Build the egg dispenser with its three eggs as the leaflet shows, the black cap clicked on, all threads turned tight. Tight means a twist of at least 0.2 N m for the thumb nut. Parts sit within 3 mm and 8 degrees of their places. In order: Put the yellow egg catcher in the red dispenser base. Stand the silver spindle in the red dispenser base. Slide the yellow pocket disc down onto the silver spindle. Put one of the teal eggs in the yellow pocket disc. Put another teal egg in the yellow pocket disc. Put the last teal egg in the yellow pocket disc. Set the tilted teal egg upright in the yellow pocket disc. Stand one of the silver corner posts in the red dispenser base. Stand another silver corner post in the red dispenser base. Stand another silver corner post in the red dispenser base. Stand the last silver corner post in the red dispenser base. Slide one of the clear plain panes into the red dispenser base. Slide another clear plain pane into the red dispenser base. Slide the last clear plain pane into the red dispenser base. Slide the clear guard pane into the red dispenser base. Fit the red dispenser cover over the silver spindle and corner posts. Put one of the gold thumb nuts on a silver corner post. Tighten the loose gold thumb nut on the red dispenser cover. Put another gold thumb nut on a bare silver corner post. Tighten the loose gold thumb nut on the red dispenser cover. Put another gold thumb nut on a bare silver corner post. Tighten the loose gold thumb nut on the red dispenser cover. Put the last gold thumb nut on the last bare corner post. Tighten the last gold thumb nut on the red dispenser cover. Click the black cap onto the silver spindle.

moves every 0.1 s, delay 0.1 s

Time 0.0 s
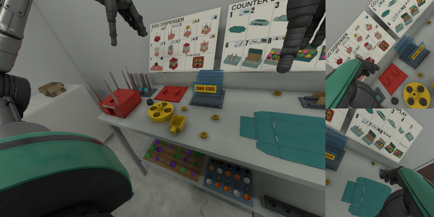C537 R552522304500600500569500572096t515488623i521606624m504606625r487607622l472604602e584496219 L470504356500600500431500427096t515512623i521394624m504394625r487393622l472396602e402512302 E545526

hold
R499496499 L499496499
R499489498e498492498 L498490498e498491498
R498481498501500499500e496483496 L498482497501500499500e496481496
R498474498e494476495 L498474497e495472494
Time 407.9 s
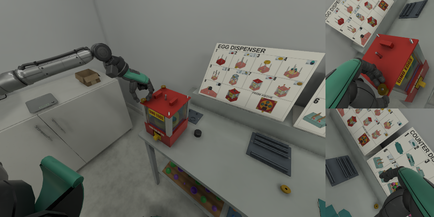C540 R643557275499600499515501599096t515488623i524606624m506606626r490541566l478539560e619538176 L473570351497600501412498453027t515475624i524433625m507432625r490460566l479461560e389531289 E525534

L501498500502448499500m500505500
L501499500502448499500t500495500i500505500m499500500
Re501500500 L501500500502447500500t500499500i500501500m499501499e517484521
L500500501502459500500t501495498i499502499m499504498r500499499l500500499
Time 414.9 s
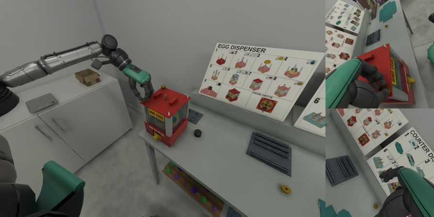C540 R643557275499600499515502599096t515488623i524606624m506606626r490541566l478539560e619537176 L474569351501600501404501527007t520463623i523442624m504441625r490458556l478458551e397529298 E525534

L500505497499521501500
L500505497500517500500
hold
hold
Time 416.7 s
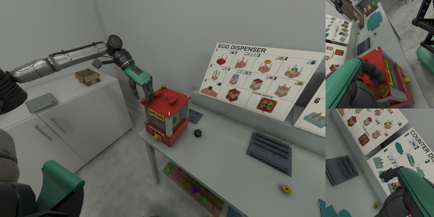C540 R643557275499600499515502599096t515488623i524606624m506606626r490541566l478539560e619537176 L474570350501600500411501546040t512485625i523430626m506430625r490460566l479461560e401527301 E525534

hold
L499500501499501500500
Lt500498500i500505500m500503500
L500499501t500496500i500507499m500505500
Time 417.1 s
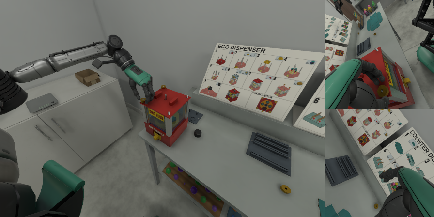C540 R643557275499600499515501599096t515488623i524606624m506606626r490541566l478539560e619537176 L473570351501600500412501547032t515477624i523430626m506430625r490460566l479461560e401527302 E525534

L500499500500500501500i500507499m500505500
Lt500496500i500506500m500505500
Lt500496500m500505500
Lt500501500i500505500m500505500
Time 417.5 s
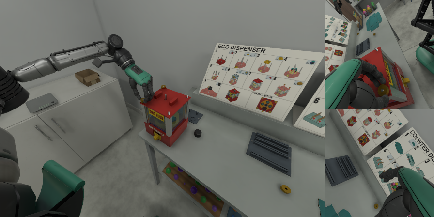C540 R643557275499600499515501599096t515488623i524606624m506606626r490541566l478539560e619537176 L473570351500600500412501547023t515473624i523437625m506435625r490460566l479461560e402527302 E525534

Lt501494499i500503499m500503499
Lt502481495i499509497m499508496r500500498l500499498
Lt504469488i498514494m499513493r500500497l501500497
Lt504467486i497515493m499515492l501500497
Lt504468487i497517494m500516493r500500497l501499497
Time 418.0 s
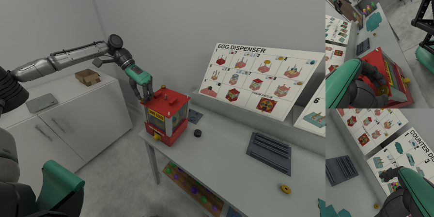C540 R643557275499600499515501599096t515488623i524606624m506606626r490541566l478539560e619537176 L473570351500600500412500547016t514470624i524440625m506438625r490460564l479461558e402527302 E525534

Lt503476490i497512496m500514494r500500497l501500497
Lt504475489i497512495m500515493l500500498
Lt503474488i497512495r500500497l500500498
hold
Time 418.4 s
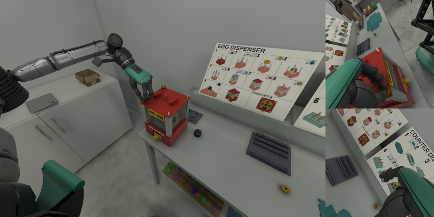C540 R643557275499600499515501599096t515488623i524606624m506606626r490541566l478539560e619537176 L474569351500600500412500547007t515464623i524444624m506439625r491460561l479461555e402527302 E525534

L499503500500502500500t504474488r499499497l500499498
L499503500500511500500
L499503500500520500500
L499503499500524500500r500499499l500499499
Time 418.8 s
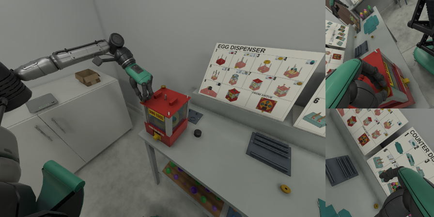C540 R643557275499600499515501599096t515488623i524606624m506606626r490541566l478539560e619537176 L474569351501600500417501555007t517464623i524444624m506440625r490459558l479459552e403527303 E525534

L498503499500526500500
L498504498500526500500
L497504498500526500500i497513494r500499499l500499499e519495511
L497504498500527501500
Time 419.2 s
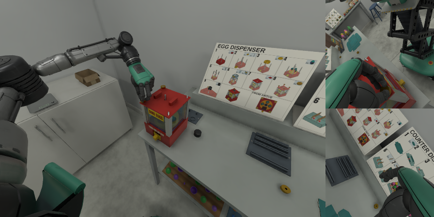C540 R643557275499600499515501599096t515488623i524606624m506606626r490541566l478539560e619537176 L474569351501600500441501580008t522465623i524444625m506441625r490458557l478459552e410526308 E525534

L497504498499525501500
L496504498499516500500
hold
hold
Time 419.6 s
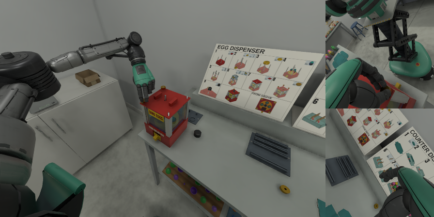C540 R643558275499600499515502599096t515488623i524606624m506606626r490541566l478539560e618538176 L474570351501600500465500594008t524466623i523444624m506442624r490458556l478458551e417526312 E525534

Lt498474489i498512495r500499500
Lt496481493i499506497m500506496r500500502l500501501
L497504500t493498499i500495500m500496500r500501503l501502505
Lt491509501i501487501m500489501r500502508
Lt490512501i501486501m500488501r500501505
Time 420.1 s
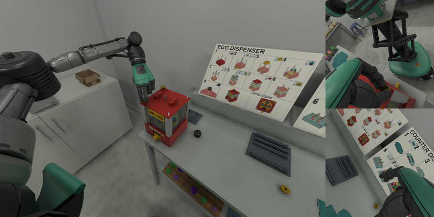C540 R643557275499600499515501599096t515488623i524606624m506606626r490541566l478539560e619538176 L473570351501600500465500594009t523465623i522442624m506440624r490458559l478459554e417526312 E525534

L500503499500501500500t491514501i501489501l500500502
Lt494511501i500497501m500497501r500500502l500500502
Lt498503500
Lt501499500i500501500m500501500r500500502l500500502
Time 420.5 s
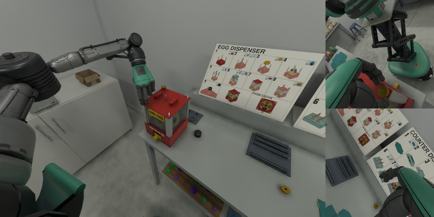C540 R643557275499600499515501599096t515488623i524606624m506606626r490541566l478539560e619537176 L473571351501600500466500594035t513479624i524429626m506429625r490459564l478460557e417526312 E525534

Lt502497500r500500502
hold
Lr500501501l500501501
Lt501499500
Ll501501501
hold
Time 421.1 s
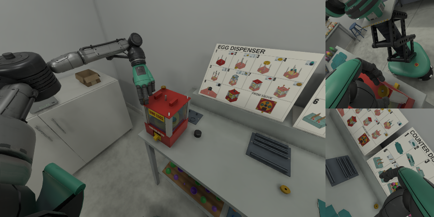C540 R643557275499600499515501599096t515488623i524606624m506606626r490541566l478539560e619537176 L473571351501600500466500594032t514477624i524430625m506430625r490460566l478460559e417526312 E525534

Re501507503 L499495500e500505502
L499486500e500503501
L501473500t500504500i500496500m500496500e503494501
L504458499500499500500
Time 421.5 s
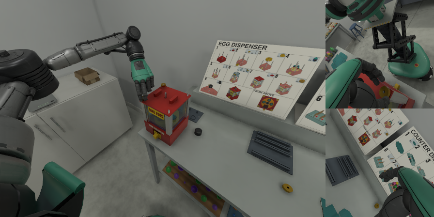C541 R643555274499600499515502599096t515488623i524606624m506606626r490541566l478539560e619537176 L473564350501600500466500594031t515476624i524430625m506430625r490460566l479461560e417524311 E525534

L513464492500496500500
L528480483500492500500
L540498478500488501500
L545511476500486500500e502501502
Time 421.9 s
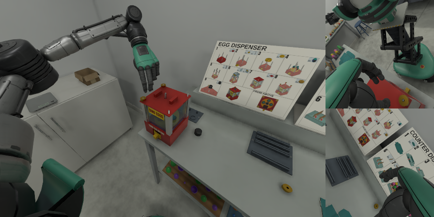C541 R643555274499600499515501599096t515488623i524606624m506606626r490541566l478539560e619537176 L479553347501600500460500592039t515480624i524426625m506426625r490460566l479461560e419520312 E525534

L546518475500486499500e501500502
L545519474500486499500e504500502
L545519474499486499500e508502504
L546519474500486499500e510501504
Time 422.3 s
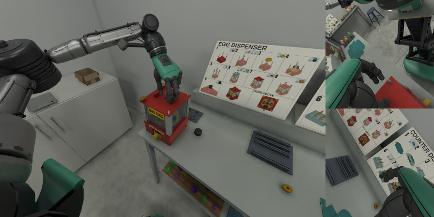C541 R643555274499600499515502599096t515488623i524606624m506606626r490541566l478539560e619537176 L500560335500600500441500581039t515480624i524426625m506426625r490460566l479461560e421520312 E525534

L546520475500486499500
L546519475500486499500
L546520474500486499500
L546519474500486499500e520497505
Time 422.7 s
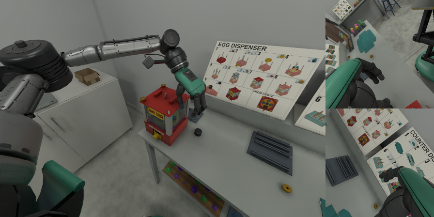C541 R643555274499600499515502599096t515488623i524606624m506606626r490541566l478539560e619537176 L520568325499600500426500567039t515480624i524426625m506426625r490460566l479461560e426521315 E525534

L546519475500486499500e525495505
L546519475501486499500e526495504
L546519475501486499500e530494503
L546518475500486499500e533491501
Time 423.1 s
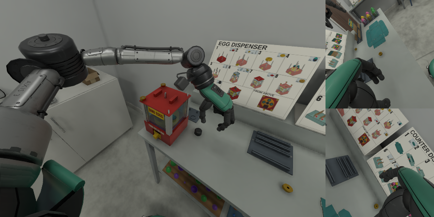C541 R643555274499600499515501599096t515488623i524606624m506606626r490541566l478539560e619537176 L540575315499600499414500550039t515480624i524426625m506426625r490460566l479461560e437519317 E525534

L545520474500486499500e538490499
L546520474501486499500
L546519475501486499500
L546518475501486499500e548485487
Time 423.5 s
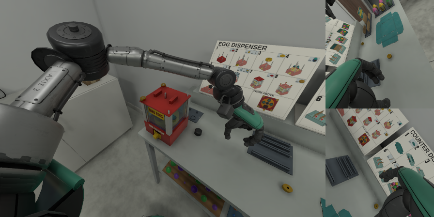C541 R643555274499600499515502599096t515488623i524606624m506606626r490541566l478539560e619537176 L559583304499600499405499532039t515480624i524426625m506426625r490460566l479461560e454515317 E525534

L545519475501486499500
L545519475501486499500e552496481
L546519475500486499500e547507482
Re500500500 L546519474500486499500e545518482
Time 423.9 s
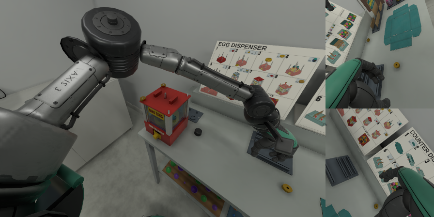C541 R643555274499600499515501599096t515488623i524606624m506606626r490541566l478539560e619537176 L578592295499600499401499512039t515480624i524426625m506426625r490460566l479461560e475512311 E525534

L546519475501486499500e543526481
L545518475501486498500e540533480
L537522479501489498500e530538483
L524527487501493499500e520540488
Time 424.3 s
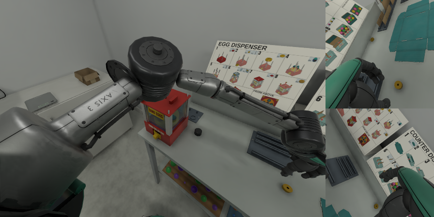C541 R643555274499600499515501599096t515488623i524606624m506606626r490541566l478539560e619537176 L597600284500600499400500492039t515480624i524426625m506426625r490460566l479461560e493522303 E525534

L512528495501496499500e511536493
L504524499e503530498
L501515500e499520500
L499508500
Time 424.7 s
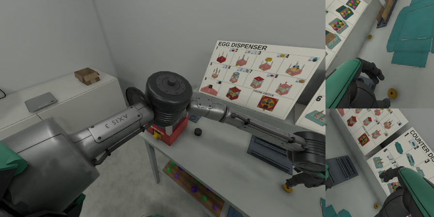C541 R643555274499600499515501599096t515488623i524606624m506606626r490541566l478539560e619537176 L602610282500600499401500487039t515480624i524426625m506426625r490460566l479461560e499537300 E525534

hold
hold
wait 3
L500500501
hold
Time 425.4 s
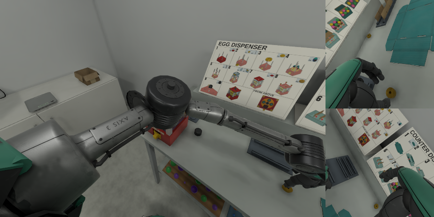C541 R643555274499600499515501599096t515488623i524606624m506606626r490541566l478539560e619537176 L602611282501600500401501487039t515480624i524426625m506426625r490460566l479461560e499539300 E525534

hold
hold
L500505500
L499511499e499512499
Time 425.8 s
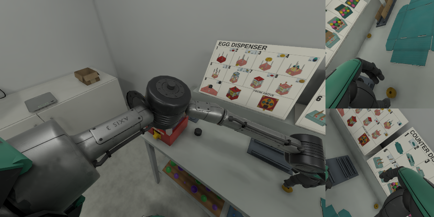C541 R643555274499600499515501599096t515488623i524606624m506606626r490541566l478539560e619537176 L602611282501600500401501487039t515480624i524426625m506426625r490460566l479461560e499539300 E525534

L499516498e499520498
L499518499500500501500e499522497
L499516499e499519497
L499511499e499514498
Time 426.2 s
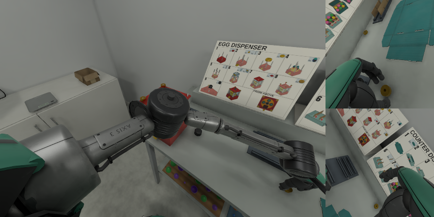C541 R643555274499600499515502599096t515488623i524606624m506606626r490541566l478539560e619537176 L602618282499600500401499487039t515480624i524426625m506426625r490460566l479461560e498546299 E525534

L500505499e500507498
hold
L500500500
Lt500496500i500503500m500502500
Lt500494500i500505500m500505500
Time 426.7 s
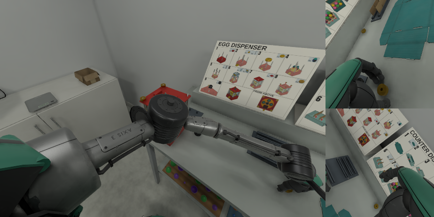C541 R643555274499600499515501599096t515488623i524606624m506606626r490541566l478539560e619537176 L602621282500600500401500487039t515480624i524426625m506426625r490460566l479461560e498550298 E525534

Li500505500
Lt500496500i500505500m500505500
Lt500496500i500505500m500505500
Lt500496500i500505500m500505500
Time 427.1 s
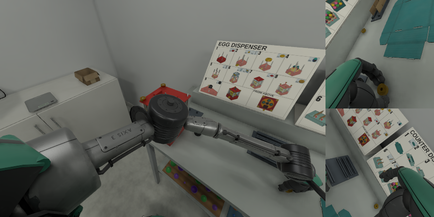C541 R643555274499600499515501599096t515488623i524606624m506606626r490541566l478539560e619537176 L602621282500600500401500487028t515475624i524432625m506431625r490460566l479461560e498550298 E525534

Lt500496500i500505500m500505500
Lt500496500i500505500m500505500
Lt500500499i500501500m500501500
Lt501489497i499504498m500504498r500500499l500500499
